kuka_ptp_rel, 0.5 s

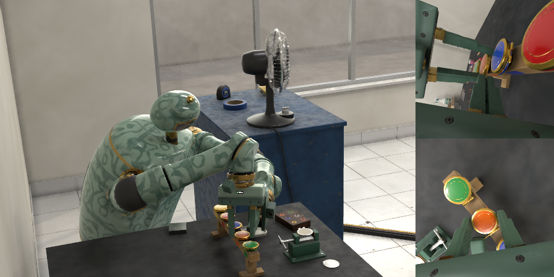R joints 161 57 -110 90 155 -141 -16, 605 -406 90, 4 -21 -98, -99 -17 0, 40. L joints 118 -22 -79 50 -66 25 -130, 617 -367 83, 9 -98 -16, -11 15 -98, 2. Torso joints 15. Camera 1093 -1821 832, -35 88 -31, 93 35 -6

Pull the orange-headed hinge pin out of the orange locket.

R: PTP_REL {A1 0.15, A2 0.18, A3 -0.07, A4 0.17, A5 0.07, A6 -0.07, A7 0.09}
R: GRIP(37.6)
L: PTP_REL {A1 -0.46, A2 0.45, A3 0.69, A4 -0.14, A5 0.05, A6 0.71, A7 -1.73}
L: GRIP(0.2)
